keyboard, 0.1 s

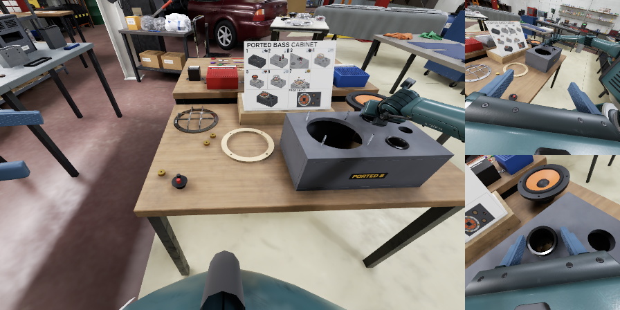R 518 363 603, 37 60 71, 88 1 -47, 70. L -287 161 205, 86 22 47, 47 5 -88, 110. Base. Head -2 43. Camera 534, 0 68 74, 100 0 0

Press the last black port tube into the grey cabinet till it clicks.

R> z6
